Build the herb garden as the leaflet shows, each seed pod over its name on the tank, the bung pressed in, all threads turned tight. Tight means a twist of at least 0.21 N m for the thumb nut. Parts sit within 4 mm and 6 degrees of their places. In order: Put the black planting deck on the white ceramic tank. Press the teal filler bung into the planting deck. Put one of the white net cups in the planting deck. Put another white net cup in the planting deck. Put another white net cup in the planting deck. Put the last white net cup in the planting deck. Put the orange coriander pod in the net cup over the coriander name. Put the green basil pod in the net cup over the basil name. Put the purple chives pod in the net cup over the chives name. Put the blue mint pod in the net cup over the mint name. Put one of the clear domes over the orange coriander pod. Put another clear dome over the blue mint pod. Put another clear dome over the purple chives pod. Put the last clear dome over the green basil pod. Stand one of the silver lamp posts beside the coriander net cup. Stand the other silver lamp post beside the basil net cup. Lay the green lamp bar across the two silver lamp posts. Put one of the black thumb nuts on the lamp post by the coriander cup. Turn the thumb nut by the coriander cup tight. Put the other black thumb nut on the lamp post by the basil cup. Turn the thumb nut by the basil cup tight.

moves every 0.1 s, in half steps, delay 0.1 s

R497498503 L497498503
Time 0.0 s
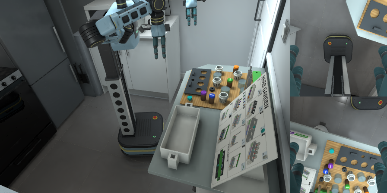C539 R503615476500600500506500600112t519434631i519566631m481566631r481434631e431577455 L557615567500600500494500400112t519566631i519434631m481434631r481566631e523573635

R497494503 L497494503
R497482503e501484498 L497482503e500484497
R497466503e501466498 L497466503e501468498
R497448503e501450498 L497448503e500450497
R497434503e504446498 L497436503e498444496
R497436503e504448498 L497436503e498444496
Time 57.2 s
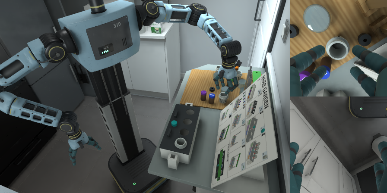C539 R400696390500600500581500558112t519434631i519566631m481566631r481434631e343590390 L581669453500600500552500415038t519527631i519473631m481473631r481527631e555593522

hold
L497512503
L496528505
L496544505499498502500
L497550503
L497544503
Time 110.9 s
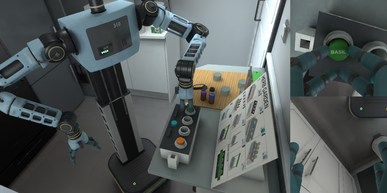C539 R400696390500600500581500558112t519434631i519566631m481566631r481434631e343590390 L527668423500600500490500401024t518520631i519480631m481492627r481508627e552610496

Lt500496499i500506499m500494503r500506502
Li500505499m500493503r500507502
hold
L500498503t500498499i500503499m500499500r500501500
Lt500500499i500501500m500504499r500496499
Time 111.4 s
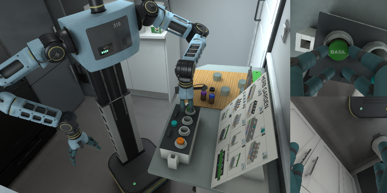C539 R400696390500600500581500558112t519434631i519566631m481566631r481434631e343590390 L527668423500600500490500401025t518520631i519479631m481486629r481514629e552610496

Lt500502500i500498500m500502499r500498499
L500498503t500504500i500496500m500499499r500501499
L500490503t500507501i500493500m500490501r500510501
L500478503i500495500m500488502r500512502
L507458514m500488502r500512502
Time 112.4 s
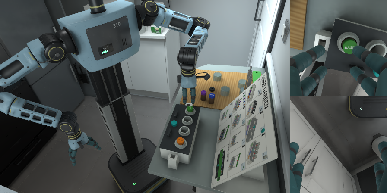C539 R400696390500600500581500558112t519434631i519566631m481566631r481434631e343590390 L532656430500600499488499401039t518528631i519472631m481474631r481527631e556603504

L570520615502510501500
L568536611503510500500
L561544600501510498500
L550548586501508498500
L537546564500506500500
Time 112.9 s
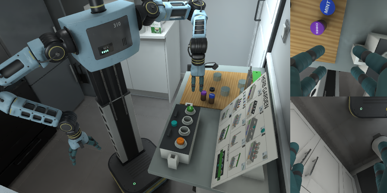C539 R400696390500600500581500558112t519434631i519566631m481566631r481434631e343590390 L545659452500600499481499402039t518528631i519472631m481472631r481528631e554587528

L524538542500504500500
L513524525
L504512511
hold
hold
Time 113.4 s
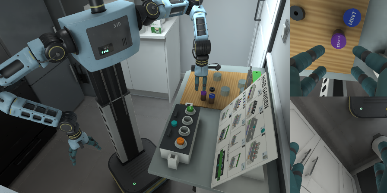C539 R400696390500600500581500558112t519434631i519566631m481566631r481434631e343590390 L552667462500600499477499403039t518528631i519472631m481472631r481528631e552582533

hold
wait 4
L499512502
L499528502
L499542502
L499548502
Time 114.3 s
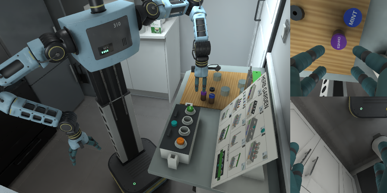C539 R400696390500600500581500558112t519434631i519566631m481566631r481434631e343590390 L552669462500600500477500403039t518528631i519472631m481472631r481528631e552583532

L499542502
L499530502
L497516503
L497506503
hold
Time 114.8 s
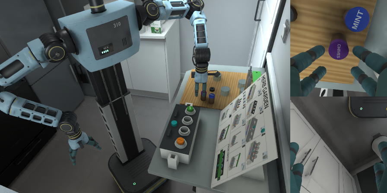C539 R400696390500600500581500558112t519434631i519566631m481566631r481434631e343590390 L552677462500600500477500403039t518528631i519472631m481472631r481528631e553587530

hold
Lt500494500i500506500m500506500r500494500
Lt500497500i500502500m500502500r500498500
L499498502t500495499i500508499m500507499r500493499
Lt500495500i500505500m500505500r500495500
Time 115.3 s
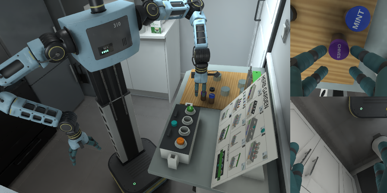C539 R400696390500600500581500558112t519434631i519566631m481566631r481434631e343590390 L552678462500600500477500403033t518524631i519475631m481475631r481525631e553587530

L499498502i500505500
Lt500496500i500505500m500504500r500496500
Lt500502500i500499500m500504500r500496500
Lt500499500i500502499m500501500r500499500
Lt500495499i500507498m500505499r500495499
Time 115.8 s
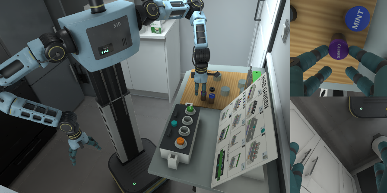C539 R400696390500600500581500558112t519434631i519566631m481566631r481434631e343590390 L552677462500600500477500403027t518522631i519478631m481482631r481518631e553587530

Lt500491498i500513496m500509497r500491497
Lt500490497i500515495m500511496r500489496
Lt500491497
Lt500490497i500515495m500506498r500495498
Lm500503499
